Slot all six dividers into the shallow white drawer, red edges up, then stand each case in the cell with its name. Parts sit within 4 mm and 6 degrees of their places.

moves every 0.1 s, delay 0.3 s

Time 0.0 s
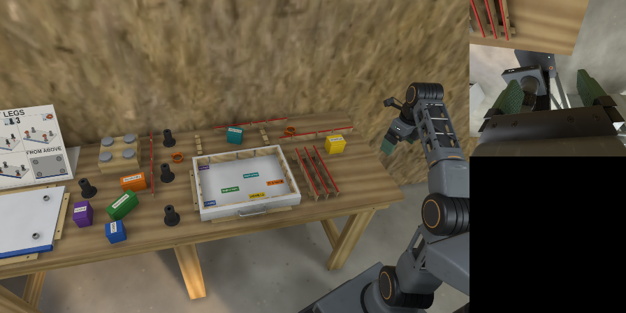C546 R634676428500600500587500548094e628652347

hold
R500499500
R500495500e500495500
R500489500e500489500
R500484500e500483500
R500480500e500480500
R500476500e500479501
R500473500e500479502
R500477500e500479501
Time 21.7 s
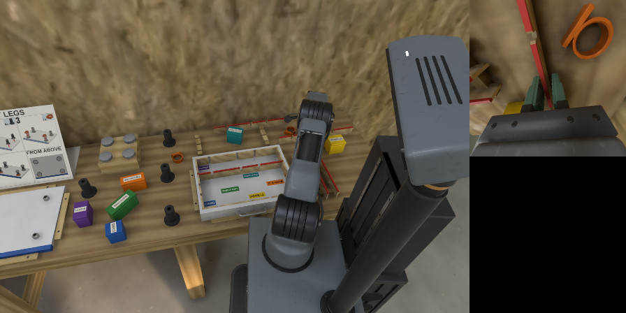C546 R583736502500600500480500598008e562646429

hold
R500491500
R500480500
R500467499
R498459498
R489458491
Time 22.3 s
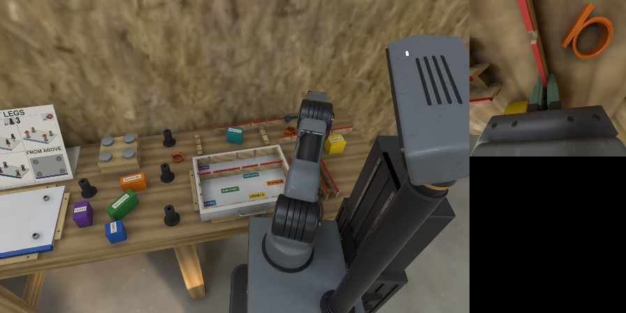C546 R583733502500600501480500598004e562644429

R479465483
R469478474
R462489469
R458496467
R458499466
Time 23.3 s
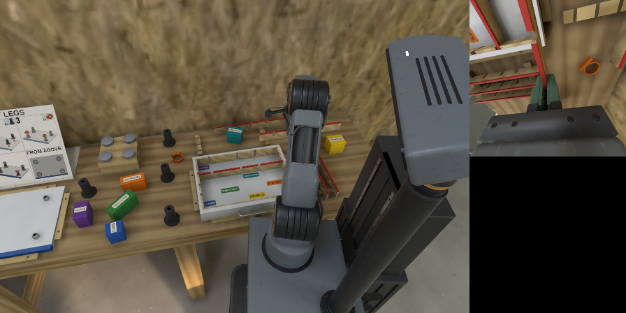C546 R555712479501600501480499598004e546613407

R458500466
R458500466
R458500466
R457501466
R458501466
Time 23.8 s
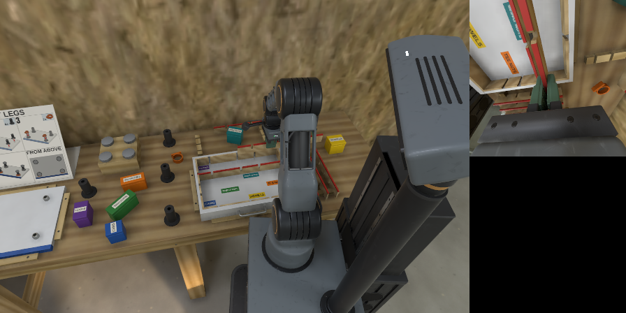C546 R532712461501600501480499598004e538606395

R458503467499500501500
R460506468
R466511473
R473515479
R484516488
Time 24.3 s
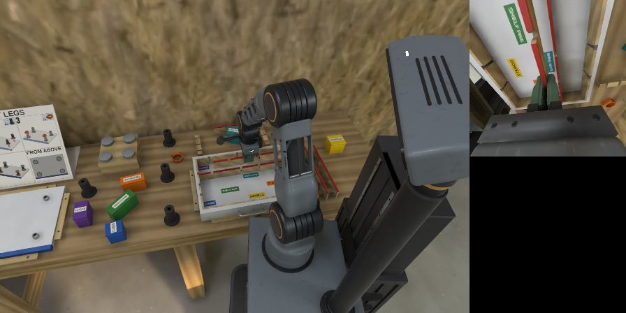C546 R510713442501600500480500598004e531602386

R493514495
R498509500
hold
hold
R500500500
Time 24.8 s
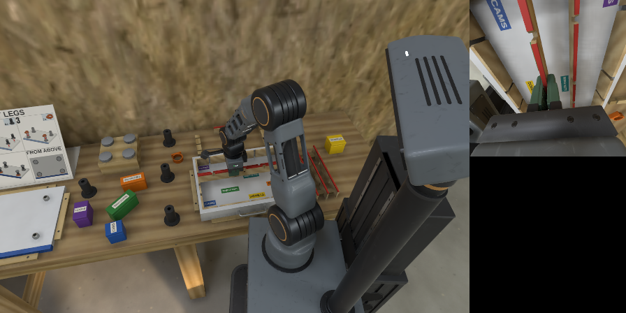C546 R500720434500600500480500598004e526604388

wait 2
R500501499
R499502499500500501500
R499503499
R500504500500500501500
R502504500
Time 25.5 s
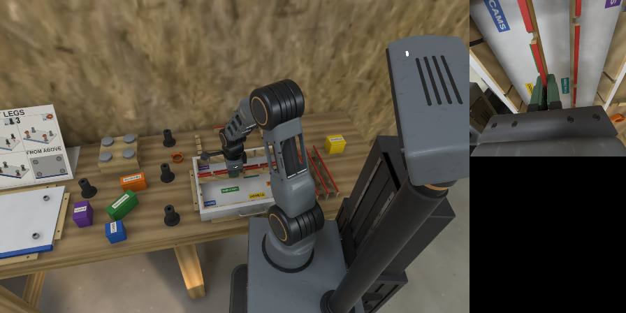C546 R500721434500600500480500598004e526604388

R502503500
R501503500500500499500
R501505500
R500509500500500499500
R499512500500500498500
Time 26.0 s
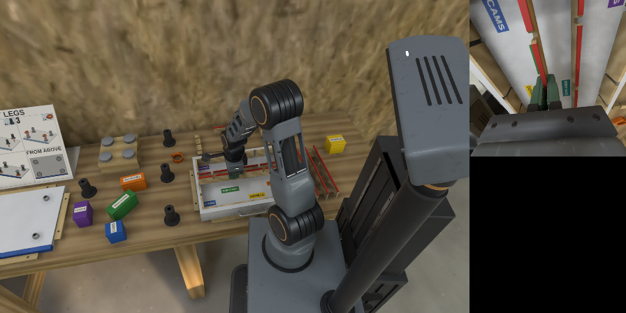C546 R501723434499600500480500598004e526605390

R499515500
R499516500
R500515500
R500512500
R500507500
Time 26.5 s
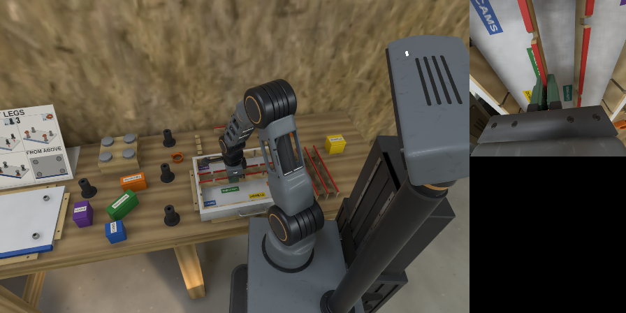C546 R500730434501600500480500598004e522608394

hold
hold
R500500500
hold
hold
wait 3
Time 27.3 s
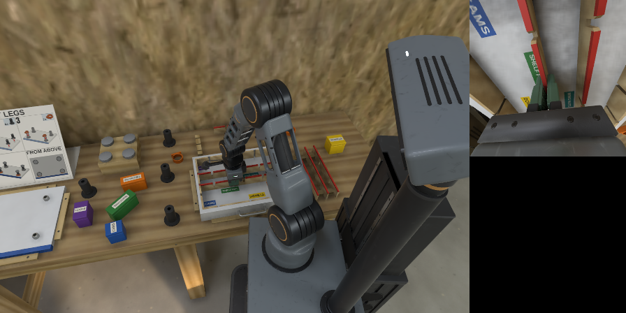C546 R500733434501600500480500598004e521610397

hold
hold
R500500500500500500511
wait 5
R500498500
R500489500
R500478501
R501465504
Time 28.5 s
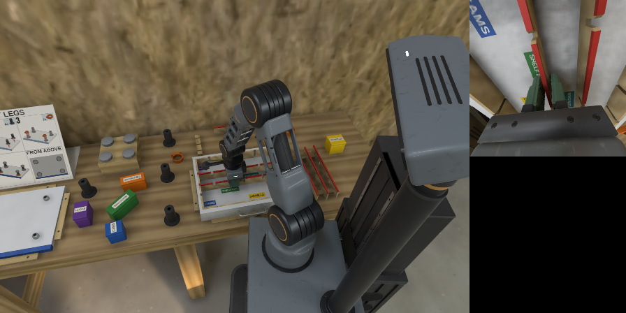C546 R500733434501600500480500598015e521609396

R502458512501500500513
R504465529502500501500
R505477545
R506488554502500500500
R507495555503500500500
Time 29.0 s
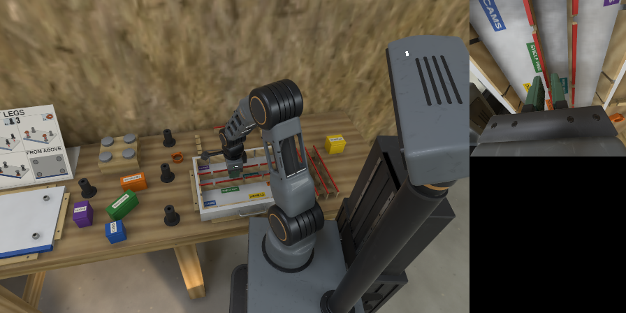C546 R501717438501600501480499598015e528604388

R507498555503500500500
R507500556503500501500
R507500556503500501500
R507500556504500500500
R507501556504500500500
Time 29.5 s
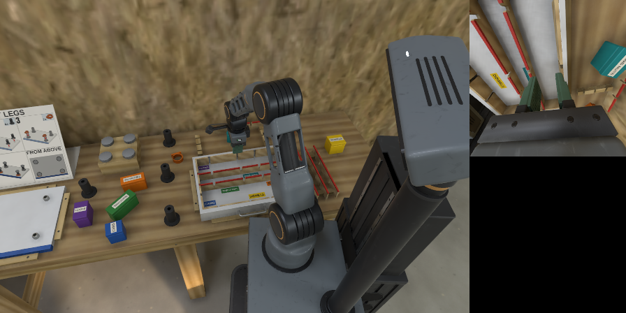C546 R504712466500600505480495598028e527611402

R507502556503500501500
R507503556503500501500
R506506554503500501500
R505511546503500500500
R504515536503500500500
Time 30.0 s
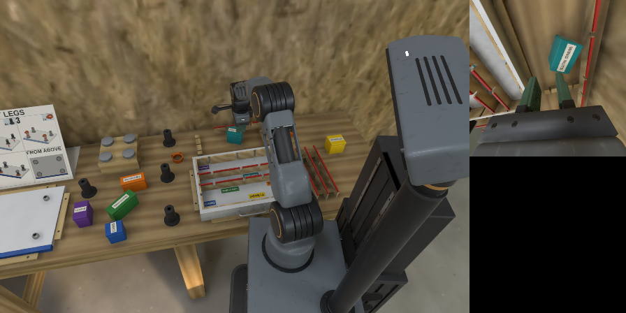C546 R507713496498600510480490597028e527627419

R503515521
R501513510
R500508503
hold
hold
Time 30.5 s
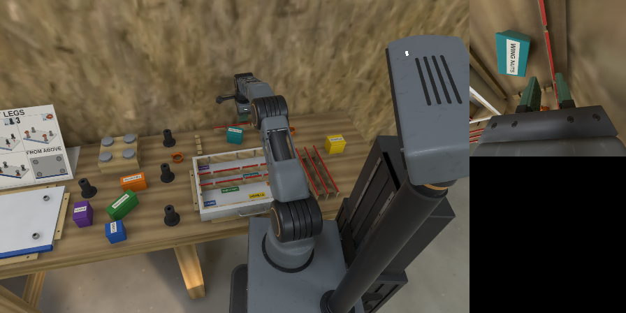C546 R510719515498599513480487597028e528644429

hold
R499500500500500500494
hold
R500500500
hold
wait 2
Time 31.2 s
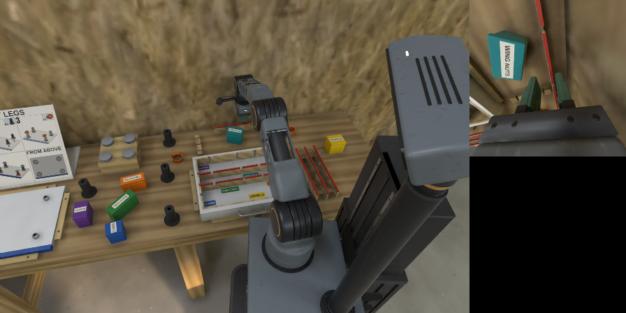C546 R509720515498599513480486597028e527644430

R500502500
R500509502
R499516503
R499520504
R499519504
R500518503
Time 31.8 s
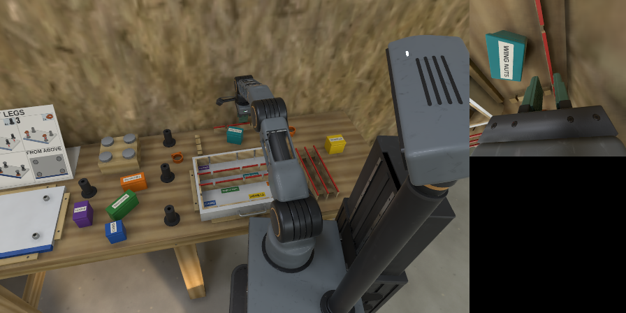C546 R509723516498599513480487597022e527647431

R500516502
R500514501
R500511502
R500507501
R500503501
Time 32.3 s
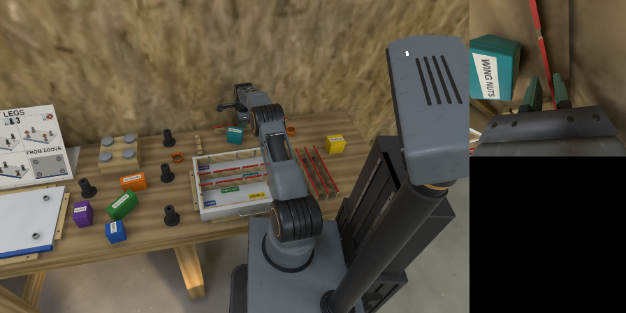C546 R509733517498599513480487597022e527654433

hold
hold
R500500500500500501478
hold
hold
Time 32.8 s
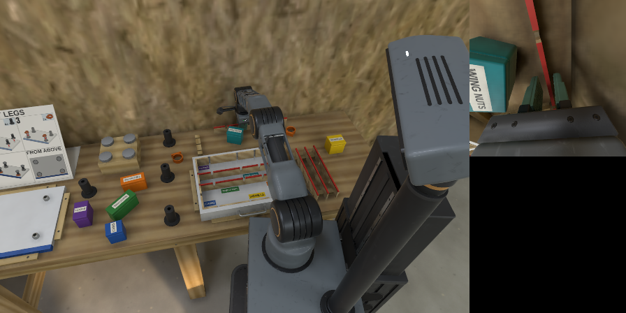C546 R509735518498599513480486597022e527656433

hold
hold
hold
hold
hold
hold
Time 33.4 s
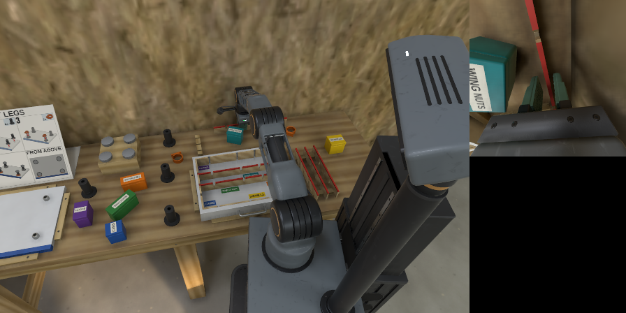C546 R509735518497599513480486597018e527656433

hold
hold
hold
R500491499
R500481499
R500467498
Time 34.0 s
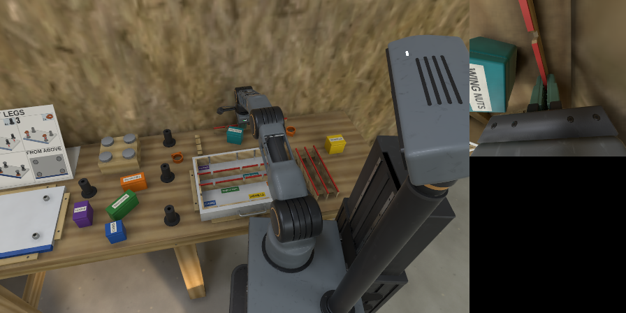C546 R509735518497599513480486597004e527656433

R500459496
R499458486
R498464474
R497477460
R496489451
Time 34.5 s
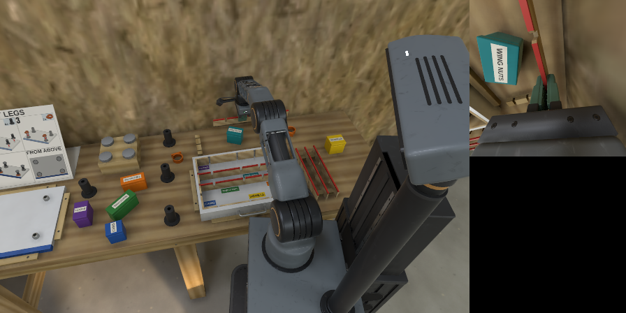C546 R509718515497599514480486597004e528643429

R496496447
R495498446
R495500446
R495501446
R496501447
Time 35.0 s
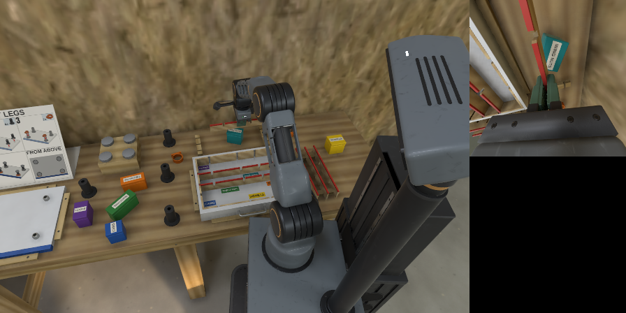C546 R507712490497599514480486597004e528619412

R496500447
R496500446499500499500
R495501446497500499500
R495502446495500499500
R496502446494500499500
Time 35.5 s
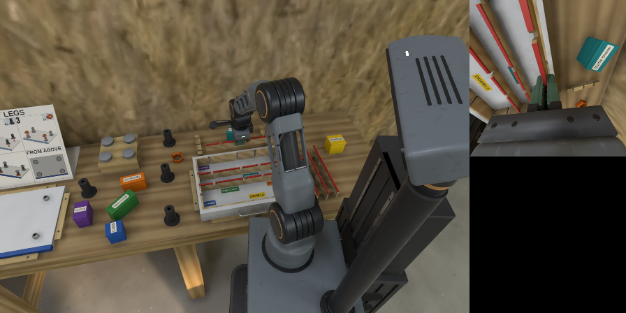C546 R505711461497599514480486597004e529606394

R496504446494499499500
R496507448493499499500
R496511456494500499500
R497515466496500499500
R498515480497500499500
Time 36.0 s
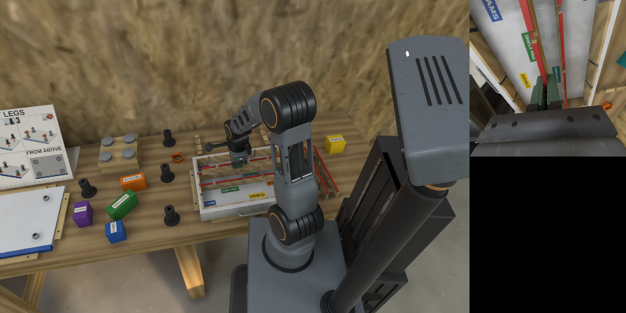C546 R503713433499600504479495598004e531600380

R499513492
R499509499
hold
hold
hold
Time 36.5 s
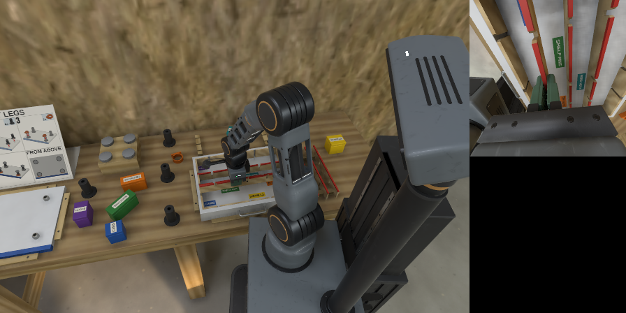C546 R503720423501600500479500598004e529601381

hold
R500500500
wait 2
R500501499500500501500
R499501499499501502500
R499502499499501503500
R500504500
R501504500
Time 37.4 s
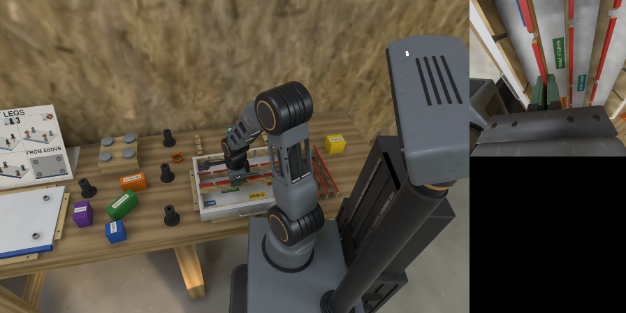C546 R503721422499600500480500598004e529601381

R502504500
R502504500500500499500
R500505500
R499509500500500499500
R499512500501500499500
